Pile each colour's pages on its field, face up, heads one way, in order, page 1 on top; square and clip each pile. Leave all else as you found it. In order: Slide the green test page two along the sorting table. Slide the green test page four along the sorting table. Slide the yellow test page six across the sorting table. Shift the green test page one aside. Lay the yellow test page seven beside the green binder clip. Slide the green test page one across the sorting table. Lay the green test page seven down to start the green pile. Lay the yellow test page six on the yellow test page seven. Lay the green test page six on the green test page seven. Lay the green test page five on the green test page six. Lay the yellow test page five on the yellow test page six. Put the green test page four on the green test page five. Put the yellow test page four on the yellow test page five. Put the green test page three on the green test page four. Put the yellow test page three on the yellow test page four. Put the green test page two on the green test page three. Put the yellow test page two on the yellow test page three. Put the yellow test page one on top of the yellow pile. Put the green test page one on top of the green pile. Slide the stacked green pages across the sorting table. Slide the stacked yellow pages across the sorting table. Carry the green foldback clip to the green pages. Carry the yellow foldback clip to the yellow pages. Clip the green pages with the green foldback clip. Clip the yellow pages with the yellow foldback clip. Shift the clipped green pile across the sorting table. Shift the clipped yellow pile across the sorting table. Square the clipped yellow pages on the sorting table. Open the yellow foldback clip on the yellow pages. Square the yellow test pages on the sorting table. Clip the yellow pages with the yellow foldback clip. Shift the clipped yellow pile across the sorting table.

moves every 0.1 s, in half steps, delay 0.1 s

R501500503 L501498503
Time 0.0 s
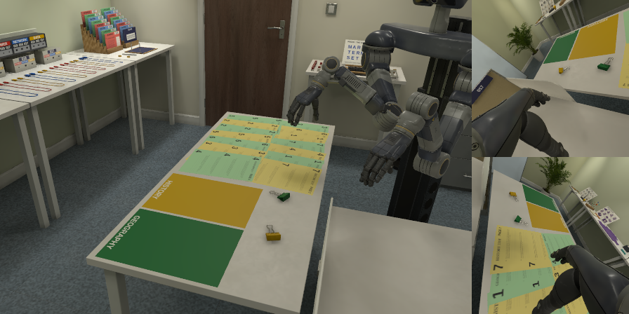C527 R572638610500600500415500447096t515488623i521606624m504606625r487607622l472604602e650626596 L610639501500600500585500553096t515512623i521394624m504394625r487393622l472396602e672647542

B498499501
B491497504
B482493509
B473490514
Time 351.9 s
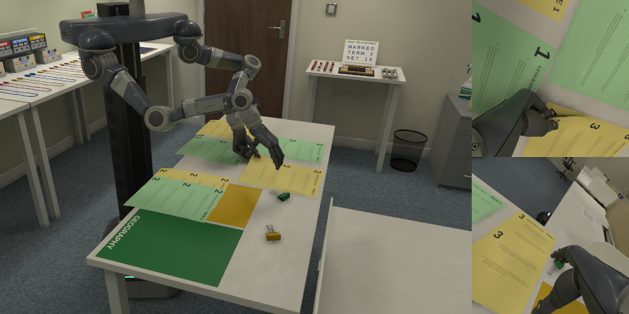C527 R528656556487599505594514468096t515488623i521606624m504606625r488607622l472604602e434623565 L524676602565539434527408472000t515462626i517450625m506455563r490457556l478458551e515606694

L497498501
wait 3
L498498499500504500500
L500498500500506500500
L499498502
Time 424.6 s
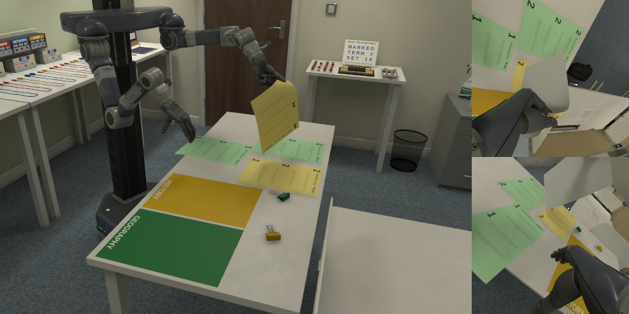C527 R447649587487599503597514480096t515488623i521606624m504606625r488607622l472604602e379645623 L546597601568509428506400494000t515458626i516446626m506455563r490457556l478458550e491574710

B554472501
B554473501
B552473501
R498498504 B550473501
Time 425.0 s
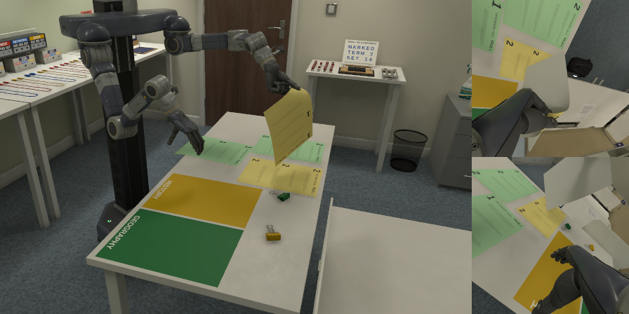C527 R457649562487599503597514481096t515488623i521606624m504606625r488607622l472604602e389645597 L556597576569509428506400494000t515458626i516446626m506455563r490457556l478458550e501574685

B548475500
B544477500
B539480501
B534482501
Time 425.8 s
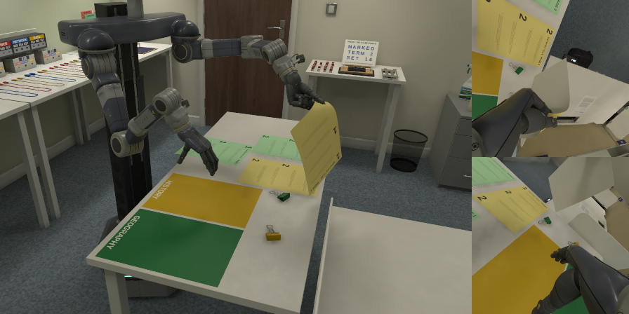C527 R471650527487599503597514481096t515488623i521606624m504606625r488607622l472604602e404645561 L570597542569509428506400494000t515458626i516446626m506455563r490457556l478458550e515574650

hold
hold
hold
hold
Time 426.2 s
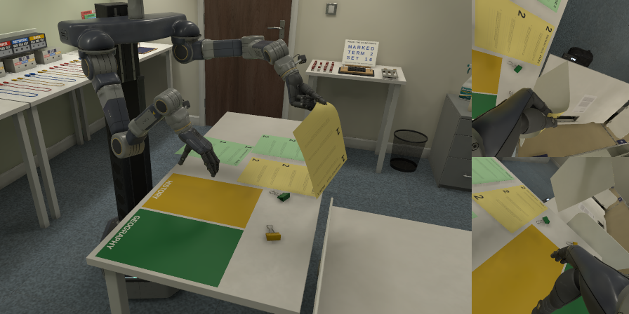C527 R471649526487599503597514481096t515488623i521606624m504606625r488607622l472604602e405645559 L570596541569509428506400494000t515458626i516446626m506455563r490457556l478458550e517574647

hold
hold
hold
hold
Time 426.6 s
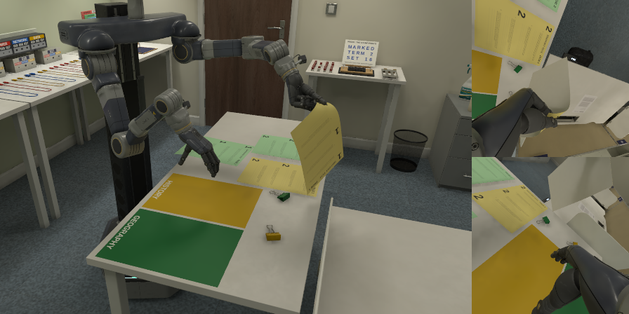C527 R472649526487599503597514481096t515488623i521606624m504606625r488607622l472604602e405645559 L571597541569509428506400494000t515458626i516446626m506455563r490457556l478458550e516574647

hold
hold
L481514522
L464532541
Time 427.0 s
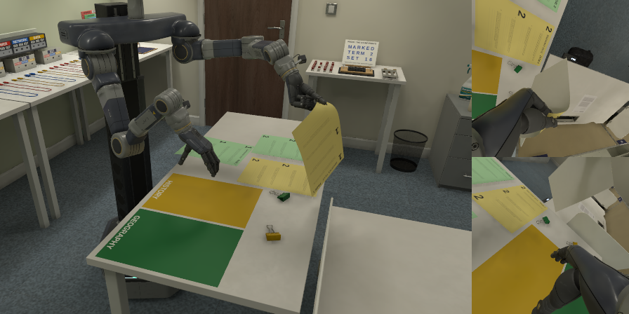C527 R472649526487599503597514481096t515488623i521606624m504606625r488607622l472604602e405645559 L570597541569509428506400494000t515458626i516446626m506455563r490457556l478458550e516574647

L459538552
L459538552
L459546554502500501500e509514548
L456554555505500504500e507514549
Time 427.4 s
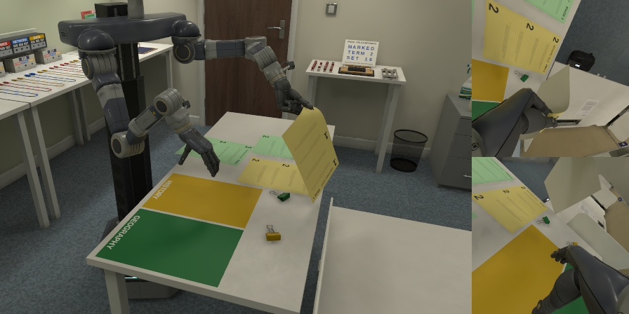C527 R472649526487599503597514481096t515488623i521606624m504606625r488607622l472604602e405645559 L561606552569509428506400494000t515458626i516446626m506455563r490457556l478458550e520577659

L456556555505500504500e504514545
L456556555505500504500
L455556557507500505500
L454554559506500507500
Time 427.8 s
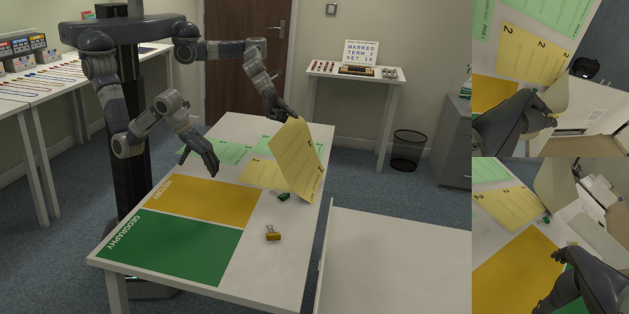C527 R472649526487599503597514481096t515488623i521606624m504606625r488607622l472604602e405646558 L552619565568514428510401490000t515458626i516446626m506455563r490457556l478458550e521580670

L454552560506500507500
L454552559507500505500
L456558555507500505500
R505500504 L459562552507500505500
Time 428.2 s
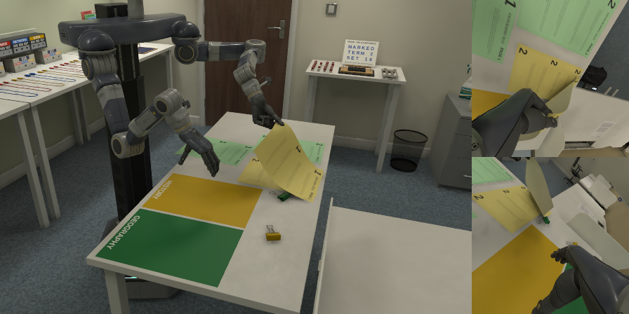C527 R472649526487599503597514481096t515488623i521606624m504606625r488607622l472604602e405646558 L542631578568520429514402486000t515458626i516446626m506455563r490457556l478458550e520585681

R535504520500502500500 L461564548507500505500
R567506536500506500500 L462566547506500507500
R581508545500506500500 L468568543506500507500
R582510547500506500500 L472568538508500508500
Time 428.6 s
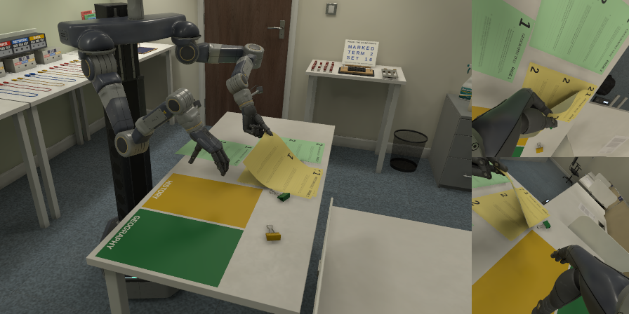C527 R482650532486599503597514478096t515488623i521606624m504606625r488607622l472604602e409644559 L533647588567526430518403481000t515458626i516446626m506455563r490457556l478458550e518592688

R581510545500506500500 L473564532508500508500
R581508545498506499500 L475562526508500506500
R581508545499506497500 L480562526508500506500
R581508545501506498500 L483558523508500508500
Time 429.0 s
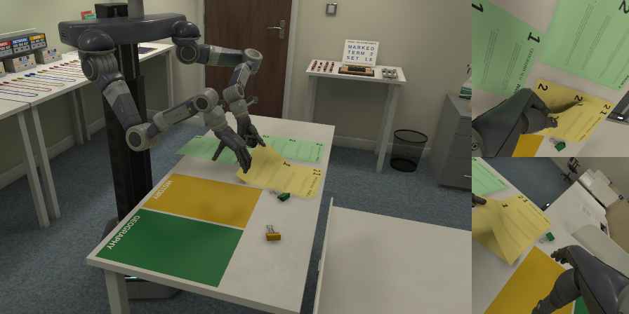C527 R501653542486599503596514474096t515488623i521606624m504606625r488607622l472604602e418640562 L528662595565533432523406476000t515458626i516446626m506455563r490457556l478458550e516599692

R581508545500506500500 L486548516506500507500
R579508544498506499500 L489538510
R579508544499506497500 L491534509502500501500
R574506541501506498500 L490530509502500501500
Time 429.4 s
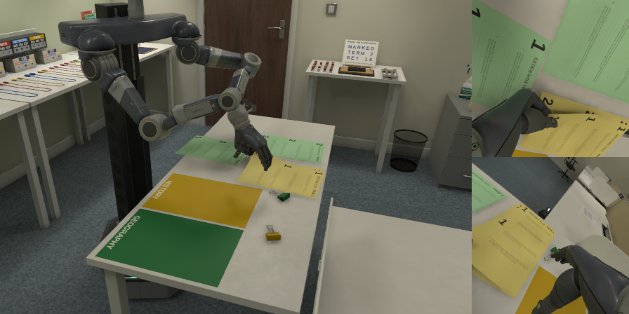C527 R519655552486599504594515470096t515488623i521606624m504606625r488607622l472604602e429632565 L526672599564538433526408473000t515458626i516446626m506455563r490457556l478458550e515603693

R545502527501504498500 L493518506
hold
hold
hold
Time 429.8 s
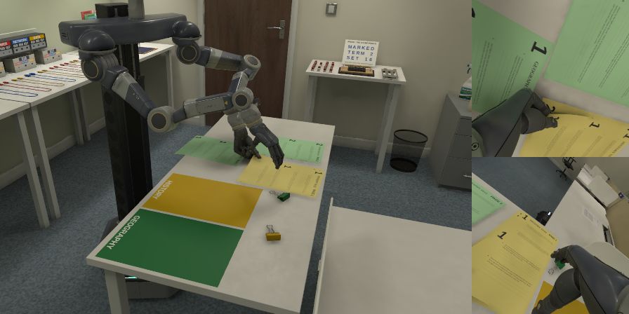C527 R528656556486599504594514468096t515488623i521606624m504606625r488607622l472604602e436625569 L525676600563539433527408472000t515458626i516446626m506455563r490457556l478458550e514606693

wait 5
R496498500
hold
hold
L490498502500490500500
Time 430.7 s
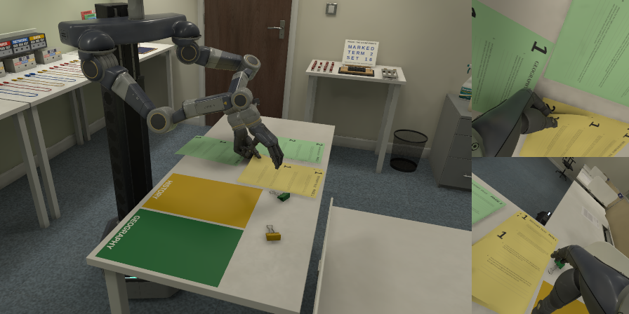C527 R527656556487599504594514468096t515488623i521606624m504606625r488607622l472604602e435626569 L525676600563539433527408472000t515458626i516446626m506455563r490457556l478458550e514606693

L485498504500480500500
L488498503500486500500
hold
hold
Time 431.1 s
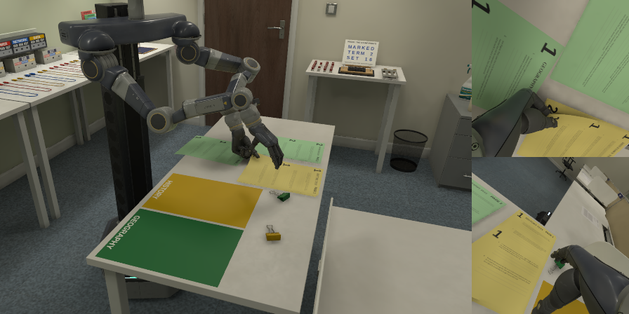C527 R527656556487599504594514468096t515488623i521606624m504606625r488607622l472604602e435626569 L524676600569539439530408475000t515458626i516446626m506455563r490457556l478458550e513609692

hold
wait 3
L498498504500510500500
L499498506500520500500
L500498504500514500500
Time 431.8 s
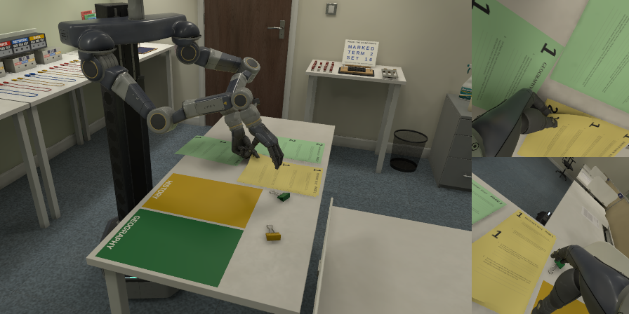C527 R527656556487599505594514468096t515488623i521606624m504606625r488607622l472604602e436626569 L523676601567539437529408474000t515458626i516446626m506455563r490457556l478458550e513608693

L497500501
hold
hold
hold
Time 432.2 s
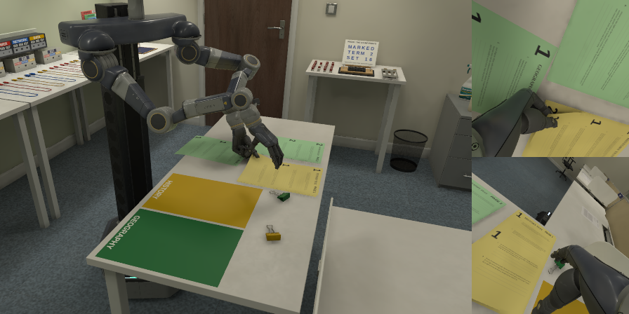C527 R527656556487599504594514468096t515488623i521606624m504606625r488607622l472604602e436626569 L523676601563539433527408472000t515458626i516446626m506455563r490457556l478458550e514606694

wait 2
L501498498
L502498495
L498498499
L491498505
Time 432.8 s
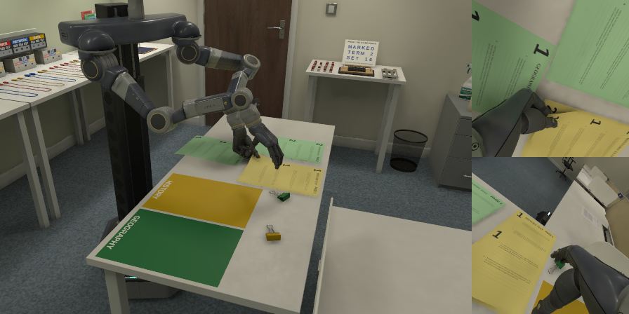C527 R527656556487599504594514468096t515488623i521606624m504606625r488607622l472604602e436626569 L524676601563539433527408472000t515458626i516446626m506455563r490457556l478458550e514606694

L491498505
hold
hold
hold
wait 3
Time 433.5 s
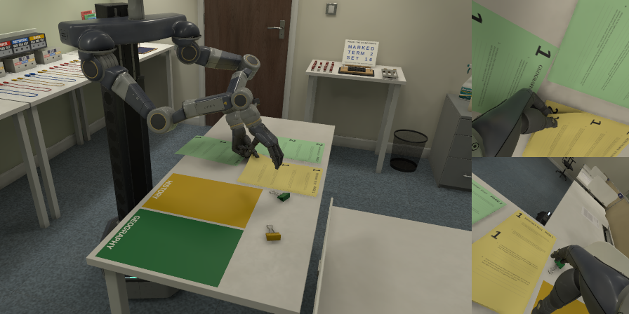C527 R527656556487599504594514468096t515488623i521606624m504606625r488607622l472604602e436626569 L523676601563539433527408472000t515458626i516446626m506455563r490457556l478458550e514606694

L503498497501502498500
L507498494501504498500
L500498500500504500500
L491498505
L491500505
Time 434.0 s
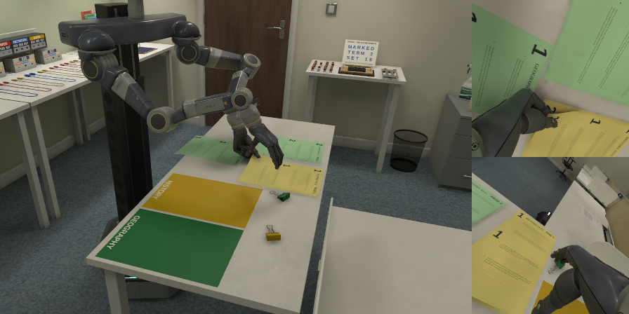C527 R527656556487599504594514468096t515488623i521606624m504606625r488607622l472604602e436626569 L524676601562539432526408471000t515458626i516447626m506455563r490457556l478458550e514605694

hold
hold
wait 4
Lt501487496i502510497m500500501r500500501l500500501
L498496499t500497498i500502498m500500503r500502503
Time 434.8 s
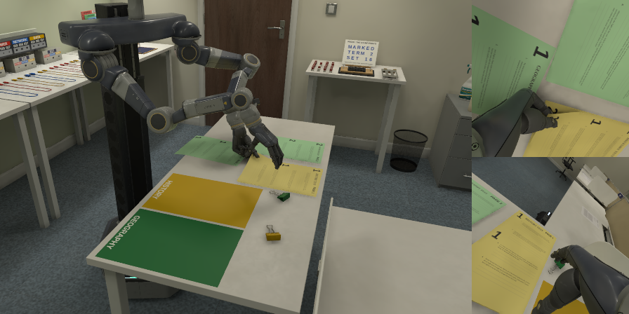C527 R527656556487599504594514468096t515488623i521606624m504606625r488607622l472604602e436626569 L523676601562539432526408471000t515458626i516447626m506455563r490457556l478458550e514605695

Lt500508499i499492500m500503507r500502506l501502504
Lt500511498i498486500m500500507r500502509l501502505
Lt500512498i498486499m500500506
Lt500507499i499493499m500500505
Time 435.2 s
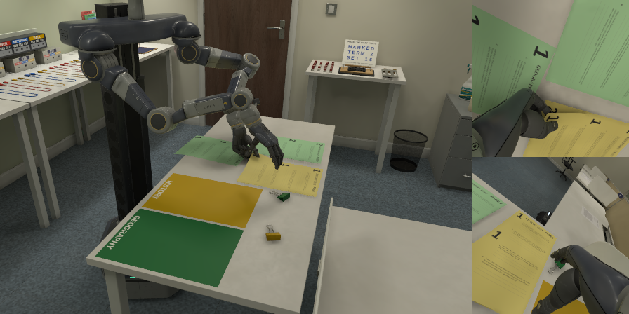C527 R527656556487599504594514468096t515488623i521606624m504606625r488607622l472604602e436626569 L523676601562539432526408471000t515464625i516442626m506457569r490460561l478460554e514605695

Lt500503500r500500502l500500502
Lm500500502
L497500501l500500502
L497498501l500500502
L498494499i499496501
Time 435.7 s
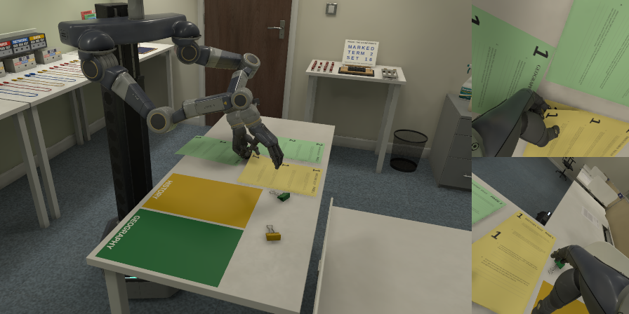C527 R527656556487599504594514468096t515488623i521606624m504606625r488607622l472604602e436626569 L524675601562539432526408471009t515471624i515438625m506456574r490460566l478460558e514605695

hold
L498494499
L498492499
L498492499
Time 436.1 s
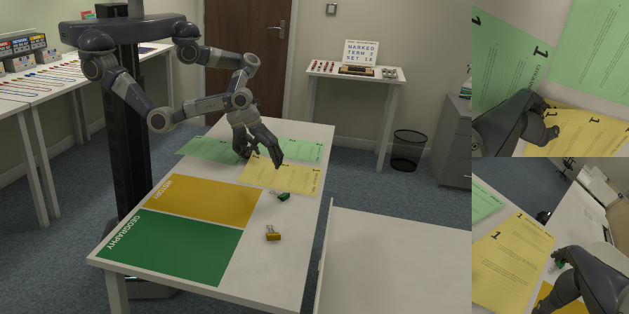C527 R527656556487599504594514468096t515488623i521606624m504606625r488607622l472604602e436626569 L524675601562539432526408471011t515471624i515435626m506456574r490460566l478460559e514604695

Li500501500
L492494508504500502500
L481492522508500506500
L474490530511500509500i500501500
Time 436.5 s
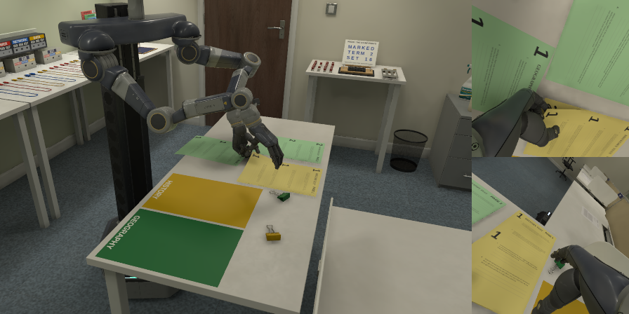C527 R527656556487599504594514468096t515488623i521606624m504606625r488607622l472604602e436626569 L523674602562540432527408470011t515471624i515435626m506456574r490460566l478460559e514603695

L471490531512500512500
L473480532511500509500
L473462532507500505500
L470448533
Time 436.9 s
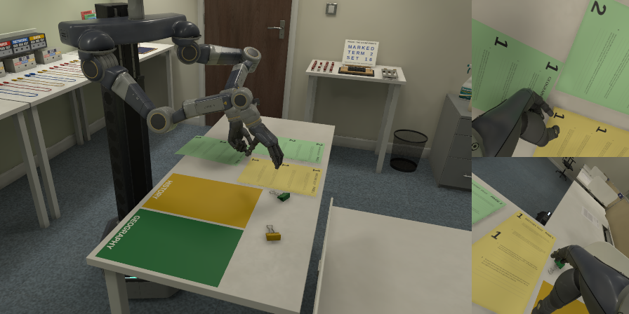C527 R527656556487599504594514468096t515488623i521606624m504606625r488607622l472604602e436626569 L517671609558550436534414463010t515471624i515436626m506456574r490460566l478460559e515597697

L469442535
L475452526
L489476510
hold
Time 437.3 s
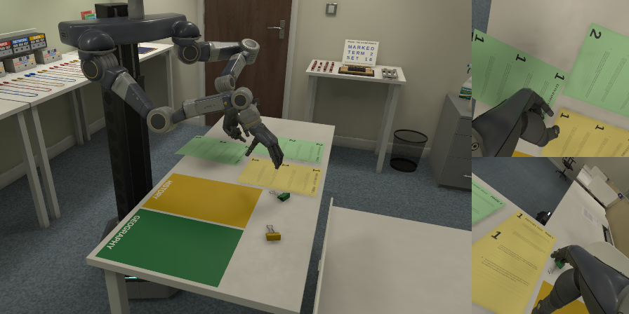C527 R527656556487599504594514468096t515488623i521606624m504606625r488607622l472604602e436626569 L512660616558552436534414462010t515471624i515436626m506456574r490460566l478460559e513589704

hold
L498500499
B497500500
B489500500
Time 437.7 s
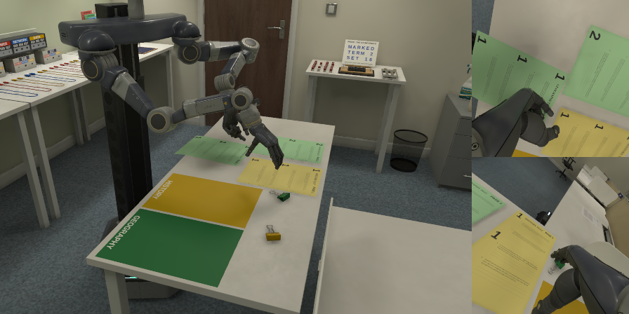C527 R527656556487599505594514468096t515488623i521606624m504606625r488607622l472604602e436626569 L512660616558552437534414462010t515471624i515436626m506456574r490460566l478460559e513589704

L495498502500500500500 B477500500
B465501500
B455501500
B448501500
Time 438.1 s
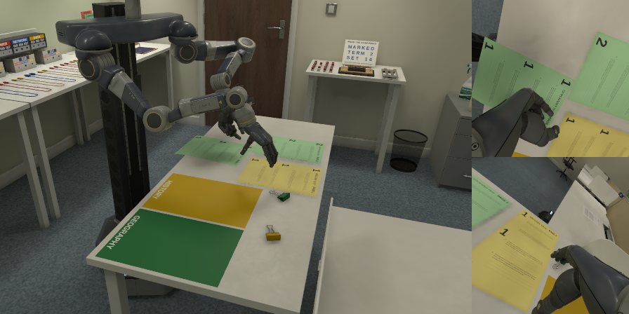C527 R521656562487599505594514468096t515488623i521606624m504606625r488607622l472604602e428626575 L505660622557552437535415461010t515471624i515436626m506456574r490460566l478460559e506589710

B442501500
B438501500
B437501500
B439501500
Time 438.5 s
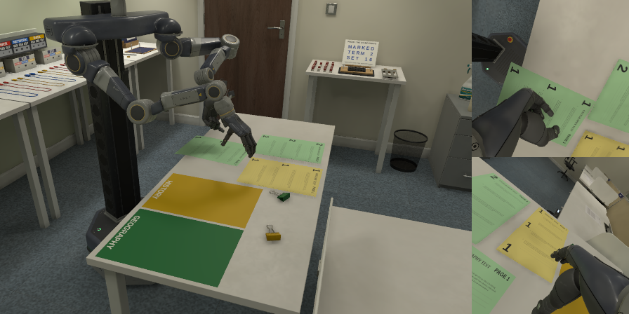C527 R502656579487599504594514468096t515488623i521606624m504606625r488607622l472604602e410626592 L486660639557552437535414462010t515471624i515436626m506456574r490460566l478460559e487589727

B442501500
B447501500
B455501500
B465501500
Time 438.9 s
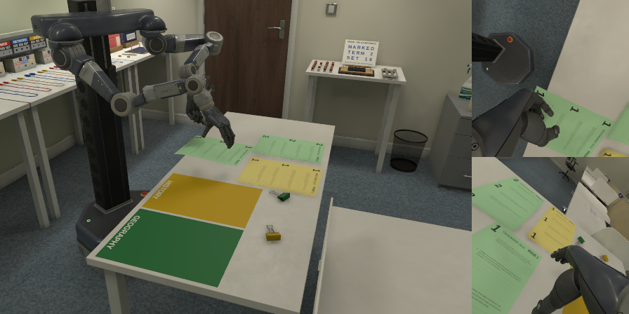C527 R482656597487599504594514468096t515488623i521606624m504606625r488607622l472604602e390625609 L466659657558551436534414462010t515471624i515436626m506456574r490460566l478460559e468589744

B476501500
B487500500
hold
hold
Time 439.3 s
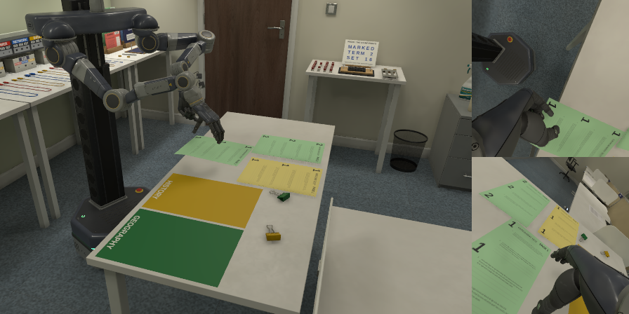C527 R473655605487599504594514468096t515488623i521606624m504606625r488607622l472604602e382625617 L457659665558551436534414462010t515471624i515436626m506456574r490460566l478460559e459589752

hold
hold
hold
hold
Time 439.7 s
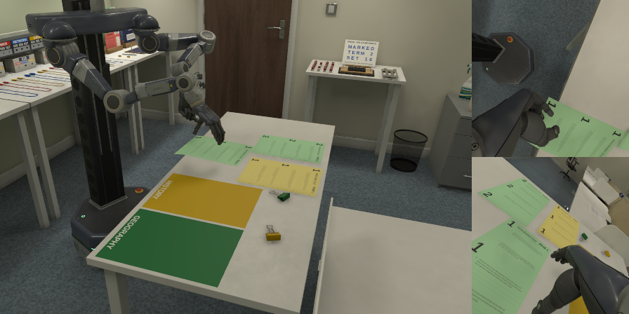C527 R474656604487599505594514468096t515488623i521606624m504606625r488607622l472604602e382626617 L458660664557552437535414462010t515471624i515436626m506456574r490460566l478460559e459589752

hold
hold
hold
hold
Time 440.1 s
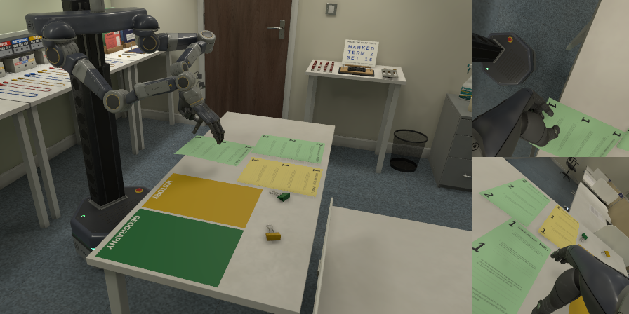C527 R474656605487599504594514468096t515488623i521606624m504606625r488607622l472604602e382626617 L458660664557552437535414462010t515471624i515436626m506456574r490460566l478460559e459589752

R491506500498486499500 L464522497495504496500t500508500i500492500
R487514501496470498500 L435544493491510491500t500510500i500490500
R485518500496466500500 L439554490491510491500
R483516499497466501500 L458560492493508495500t500504500
